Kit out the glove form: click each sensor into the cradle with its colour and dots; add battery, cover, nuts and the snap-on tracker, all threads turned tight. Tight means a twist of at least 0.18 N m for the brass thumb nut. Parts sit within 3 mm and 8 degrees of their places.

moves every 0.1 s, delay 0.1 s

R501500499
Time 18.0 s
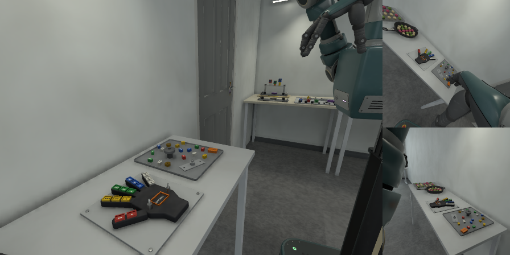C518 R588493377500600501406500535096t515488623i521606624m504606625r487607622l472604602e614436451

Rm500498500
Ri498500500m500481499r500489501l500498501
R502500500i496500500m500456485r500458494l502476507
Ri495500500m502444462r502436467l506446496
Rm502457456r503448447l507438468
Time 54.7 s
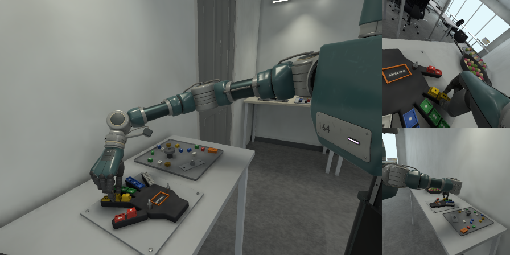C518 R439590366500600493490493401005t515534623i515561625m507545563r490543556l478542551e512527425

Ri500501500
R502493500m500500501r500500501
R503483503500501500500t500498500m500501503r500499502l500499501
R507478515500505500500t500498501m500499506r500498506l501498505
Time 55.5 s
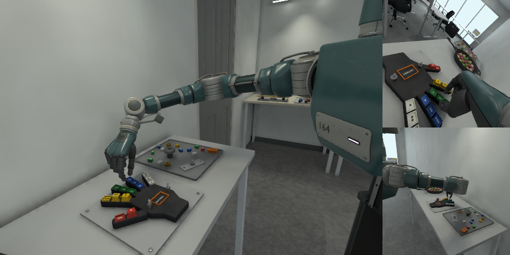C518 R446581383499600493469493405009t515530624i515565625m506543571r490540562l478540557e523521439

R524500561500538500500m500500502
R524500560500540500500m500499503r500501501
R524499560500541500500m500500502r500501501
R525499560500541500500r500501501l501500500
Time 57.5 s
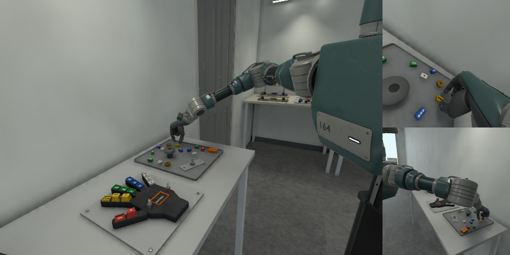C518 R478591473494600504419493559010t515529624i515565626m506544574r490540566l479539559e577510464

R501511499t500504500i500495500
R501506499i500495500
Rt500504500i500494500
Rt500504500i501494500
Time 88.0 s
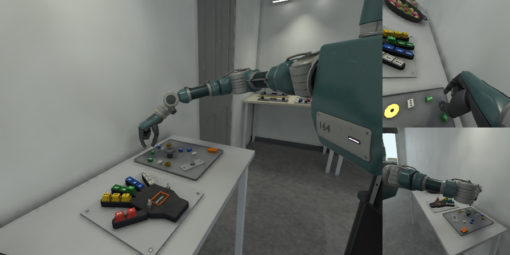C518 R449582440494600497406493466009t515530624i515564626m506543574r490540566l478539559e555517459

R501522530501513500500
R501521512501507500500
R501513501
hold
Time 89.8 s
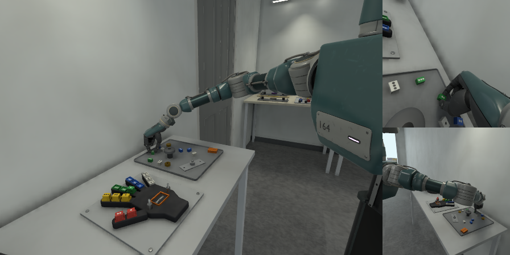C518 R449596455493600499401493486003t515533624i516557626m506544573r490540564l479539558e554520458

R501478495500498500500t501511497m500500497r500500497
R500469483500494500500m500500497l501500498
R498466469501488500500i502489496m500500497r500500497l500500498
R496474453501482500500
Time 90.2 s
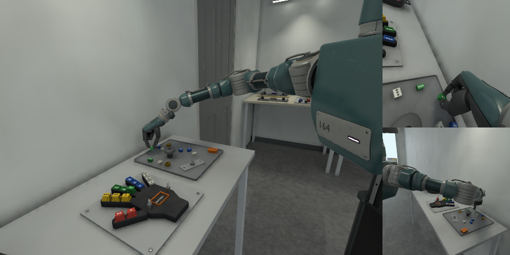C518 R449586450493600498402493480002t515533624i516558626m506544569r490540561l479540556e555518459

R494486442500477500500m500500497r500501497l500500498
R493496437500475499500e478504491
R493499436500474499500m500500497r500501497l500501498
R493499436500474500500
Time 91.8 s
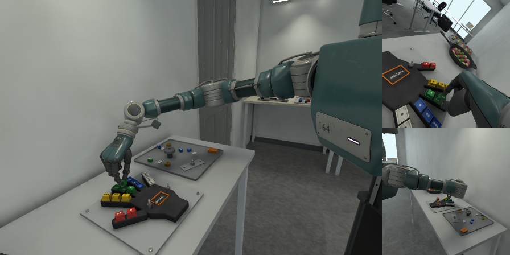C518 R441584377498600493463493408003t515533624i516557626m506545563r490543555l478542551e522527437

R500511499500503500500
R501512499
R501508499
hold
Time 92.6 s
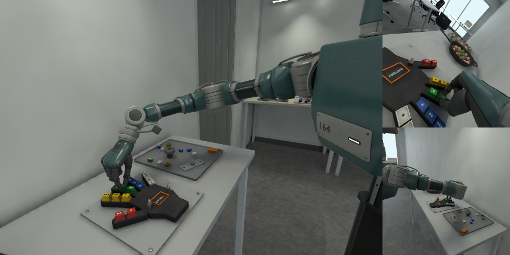C518 R441588377498600493460493409003t515533624i516557626m506545563r490543555l478542551e523529437

R501503500t503524491i504476490m500499502
R502505500t505534484i507467482m500499501
R502507500
R503509500i507466481
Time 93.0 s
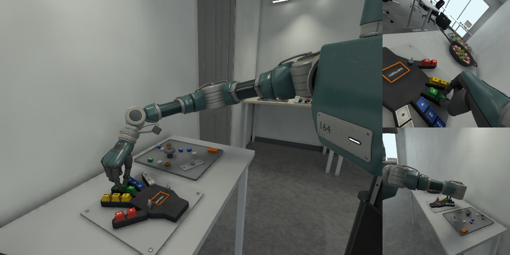C518 R441589377498600493460493409001t515535624i516557626m506544564r490543556l478541552e523529437

R503512500m500501499
R503514501r500500499l500501499
R503516501
R503519502
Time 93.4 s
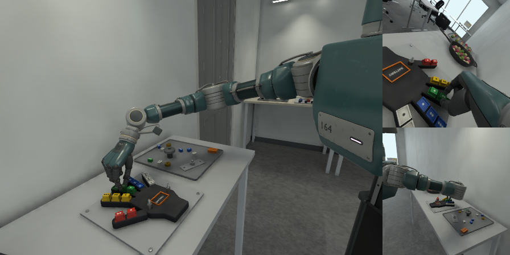C518 R441589377497600492460492409001t515536624i516557626m507545563r490543556l478542551e523530437

R504520502
hold
R503519501
R502514500
R502509500t503525490i505473487e500498500
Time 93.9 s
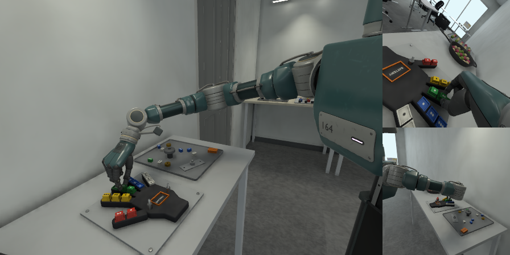C518 R441589377496600492460491409000t515536623i516558626m507545563r490543556l478542551e523530437

R501505499t501509497i502490497
R501501499t500499500i500501500
Ri499501500
R502501499t500499500i499502500
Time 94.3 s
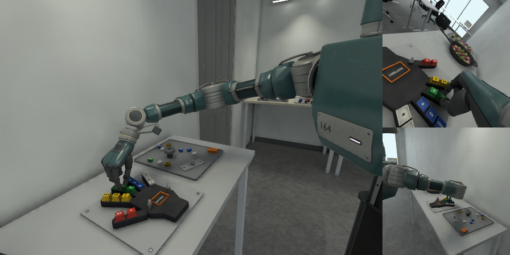C518 R441589377498600493460493409003t515534624i516559626m507545563r490543556l478542551e522529437

Rt500498500i500502500
Rt500495500i500505499m500500502r500499502l500499501
Rt500494500i499505499m500501504l501497503
Rt500497500i499503499m500499505r500498506l501497504
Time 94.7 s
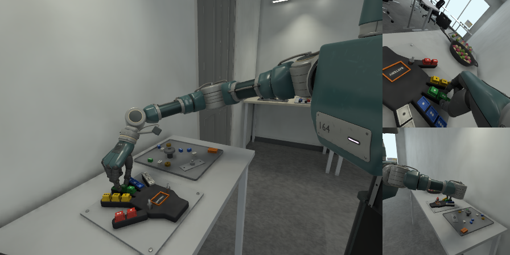C518 R441590378498600493460493409007t515532624i516562626m507545563r490543556l478542551e523529437

R501493500m500498507r500499504l500500504
R502483503i500499500l500500503
R504478518m500499505r500500502
R508482540500501500500r500500502l501500502
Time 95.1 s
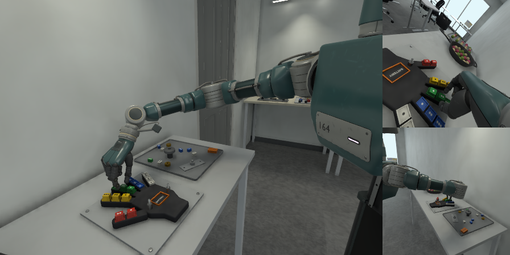C518 R441586378498600493460493409011t515529624i515565625m507543571r490541561l478540555e523527438

R511488557t500500501r500500502
R513495565500501500500m499500502r500500502l500500502e522494519
R513499566500502500500r500500502e519495516
R512500566r500500502e517498512
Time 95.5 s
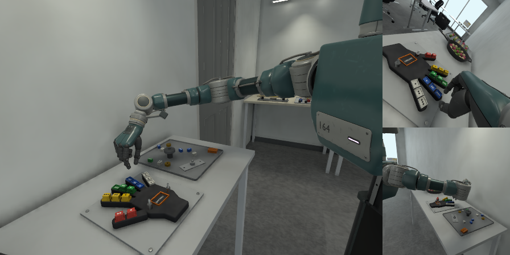C518 R444581401498600493459493409010t515529624i515565625m507543573r490541563l478540557e532525446

R512505564500502500500r500500502l501500501e511501508
R511512560e506504503
R509519545501501500500e500506499
R505523524l500499501
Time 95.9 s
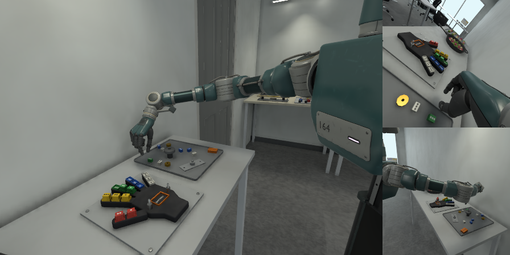C518 R449584429497600493456492410010t515529625i515565625m506543574r490541566l479540559e538524450

R502520508
hold
hold
R502499499
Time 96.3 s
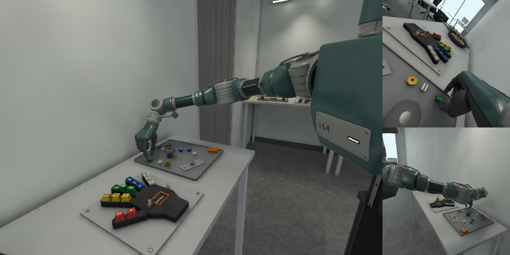C518 R450591436497600493456493410010t515529625i515565625m506543574r490541566l478539560e537527449

hold
hold
R501506498500501500500
R501512498t500504500i500498500
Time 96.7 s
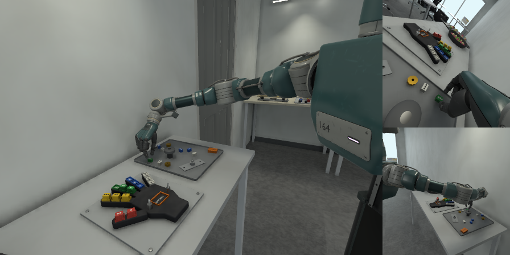C518 R450592436497600493456493410010t515529625i515565625m506543574r490541566l478539560e537527449

R501511498t500506500i500495500
R501506498t500506500
Rt500506500i501495500
Rt500501500i501495500
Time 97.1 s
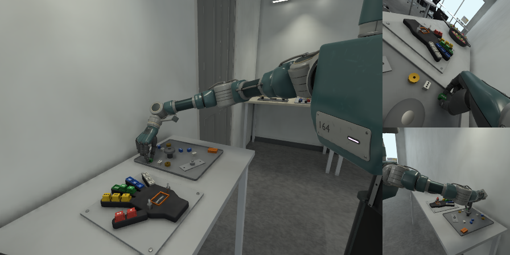C518 R450596435497600493455493411003t515534625i515561626m506543575r490541566l478539560e537529448

Rt501504499i501496499m500500499
Rt501509497i501492497m500500497r500500498l501501498
R501498499t501512496i501491496r500500497
R501488498t501511496m501500497l501501497
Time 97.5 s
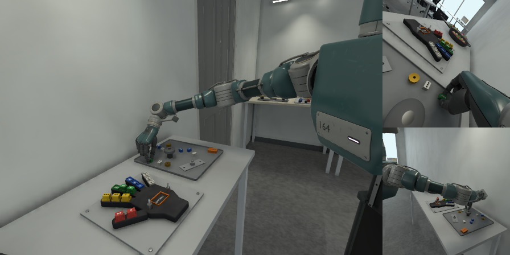C518 R450596435497600493455493411002t515535625i516559625m506543573r490541565l479539559e537529448

R500476494t501511497i502490497m501500497r500500497l501500497
R496467480500499500500t501511497m500500497r500500497
R491465463500498500500m500500497l500500498
R486476447500498500500i501489497m500500497r500500497l500500498e485493493
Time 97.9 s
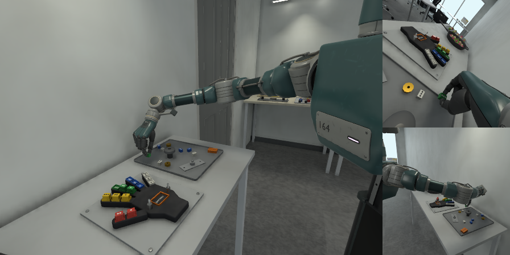C518 R449588432497600493456493411001t515535624i516560625m507543570r490541562l479540556e538526450

R482489437500498500500e479497487
R481497433500497500500m500500497r500501497l500501498e474502481
R482499433e472504478
R483500436500498500500m500500497r500501498l500501498e472504475
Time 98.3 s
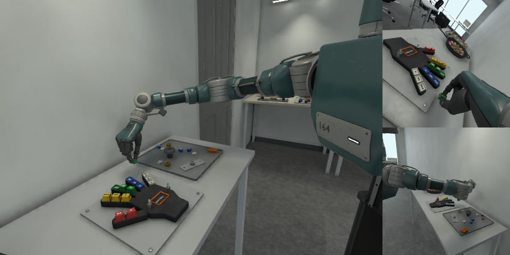C518 R440581404498600493460493409001t515535625i516559626m507544566r490541558l479540553e530524445

R485502442500498500500e474505474
R489506457m500501498r499501498l500501498e480506478
R493508473500499501500e489506485
R498506488
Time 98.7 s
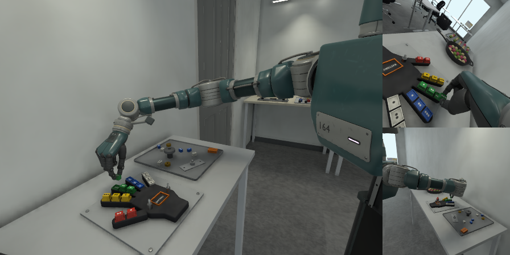C518 R434583382499600494462493408002t515535625i516559626m507544564r490542556l478541551e520526435

R501502496
hold
hold
R501506499500501500500
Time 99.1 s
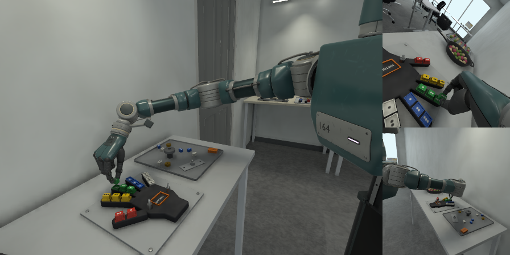C518 R434584380498600493462493408002t515535625i516559626m507545563r490542556l478542551e518527433

R500512500500502500500
R501512500
R501507499
hold
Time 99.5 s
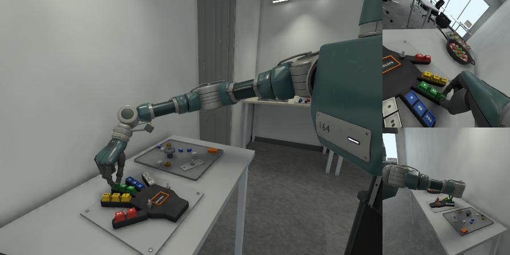C518 R434589380498600493461493408002t515535625i516559626m507545563r490542556l478542551e519529433

R501501499
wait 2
R501502499t502519493i503481493m500500501r500500501l500500501
R502503499t504530486i506471485
R502505500t505534483i507467482
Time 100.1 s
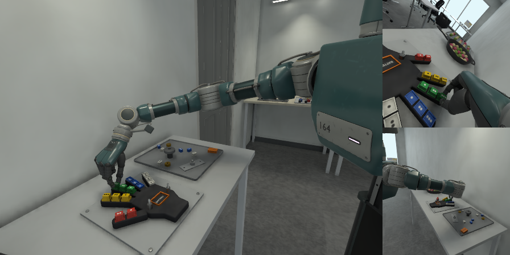C518 R434589380498600493461493408001t515536625i516559626m507545564r490542556l478542551e518529432

R502507500t505535483i507467482m500500499r500501500
R502509500r500501499l501500499
R503512501
R503515501
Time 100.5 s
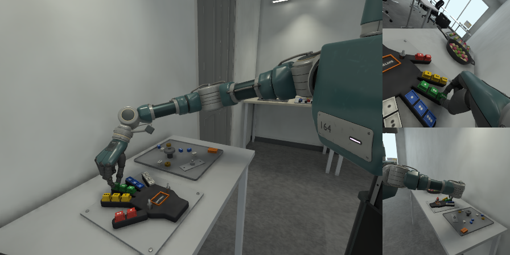C518 R434589380497600493461492408000t515537624i516559625m507545563r490543556l478542551e519530432

R503517501
R504519502
R503520502
R503520502
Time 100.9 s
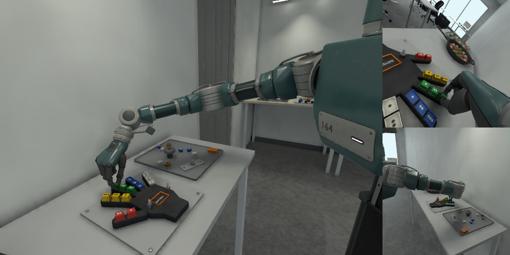C518 R434590380496600492461491409000t515537624i516559625m507545563r490543556l478542551e519530432

R503519501
R502514501
R502509500t503526489i505474488
R501505499t501509497i502490497
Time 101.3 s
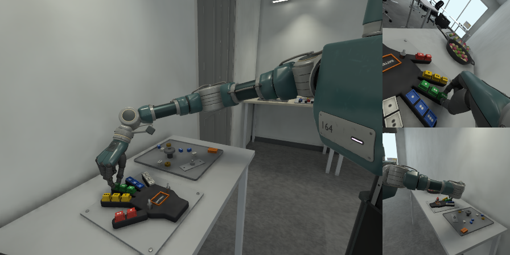C518 R434589380497600492461492408000t515537624i516559625m507545563r490543556l478542551e519530432

R501501499t500499500i500501500
Rt500499500i500501500
R501501499t499499500i499502500
Rt500498500i500502500
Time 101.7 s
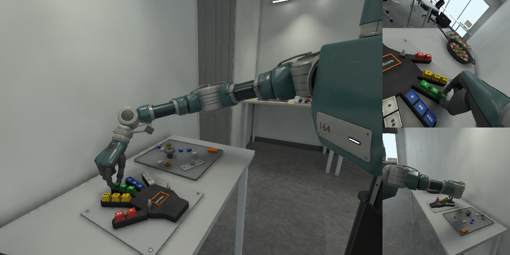C518 R434590381498600493461493408003t516535624i516562626m507545563r490543556l478542551e519530432

Rt499495500i499504500m500500502r500499501l500499501
Rt500494500m500498504r500499502
Ri500501500m500499507r500498506l501498505
R502497499t500498500m500500504r500499504l500499504
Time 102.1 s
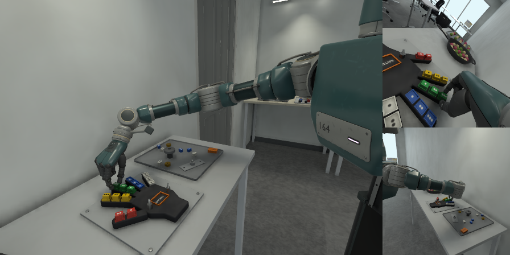C518 R434590381498600493461493408009t515530624i515565626m507543566r490542557l478541552e519530432

R503490500500501500500m500500503r500498504l501498504e500493503
R505482503500502500500m499500502r500498503l501498503
R515479516500507500500r500499503l501499503
R525482530500513500500m500500502
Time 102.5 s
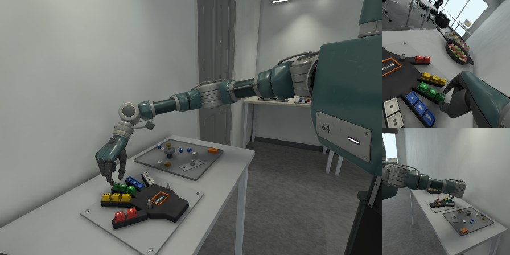C518 R435586381498600493459493409010t515529624i516565626m507543570r490540562l479538556e520527434

R533489541500521500500m500500502r500500502
R537496544500528500500m500500502r500500502l500501501
R538499545500533500500m500500502
R538499545500536500500m500500502r500501501
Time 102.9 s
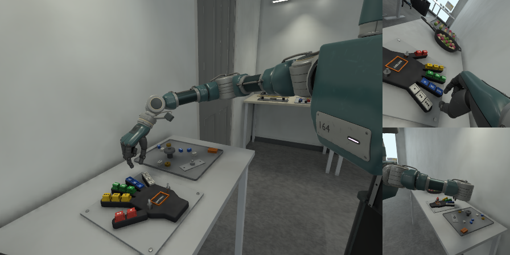C518 R449581400495600495430493429010t515529624i516565626m506543572r490539565l479539559e538522451

R538500544500537500500m500501502l500500501
R538500544500538500500
R538500545500538500500
R537499546500538500500
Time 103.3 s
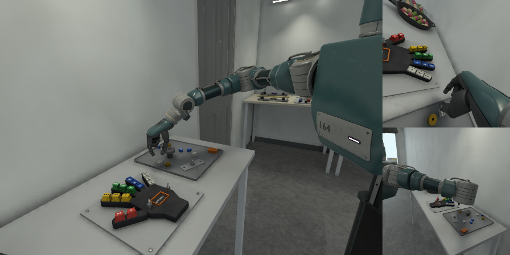C518 R465581421493600498403493477010t515529624i516564626m506544574r490540566l479539560e562515461

R537500546500538500500
R536500546500538500500
R536501546500537500500
R536503545500535500500
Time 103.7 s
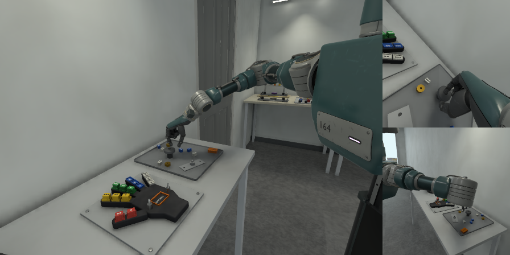C518 R479581439493600502403493525010t515529624i516564626m506544574r490540566l478539560e579509464

R533510540500530499500
R527518533500523499500e511499500
R517522521500514500500
R507520509500507500500
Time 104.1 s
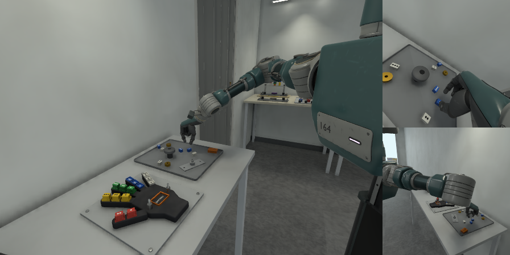C518 R493587458495600505425493566010t515529624i516564626m506544574r490540566l478539560e587505464

R502512501
hold
R501500499
hold
R501501499500501500500
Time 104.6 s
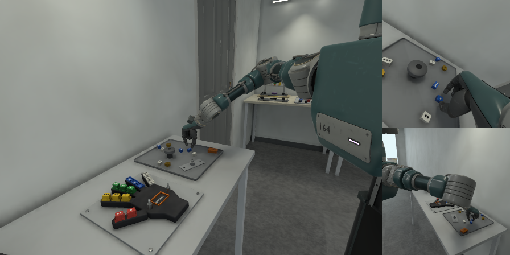C518 R494591459495600505428493569010t515529624i516564626m506544574r490540566l478539560e586507464

R501506499
R500512499t500503500i500496500
R500511499t500505500i500494500
R501506499500499500500i500494500
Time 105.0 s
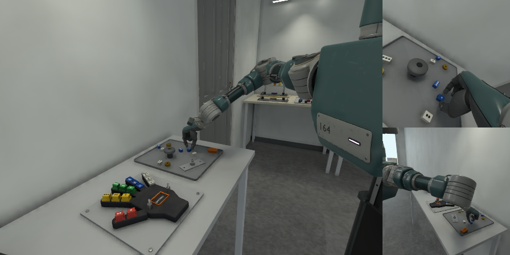C518 R494594459495600505428493569010t515529624i516564626m506544574r490540566l478539560e585507464

Rt500504500i501493500
Rt500501500i500498499
R501500499t500504499i501494498m500500499r500500499l500500499
Rt501509497i502490496m500500497r500500497l501500497
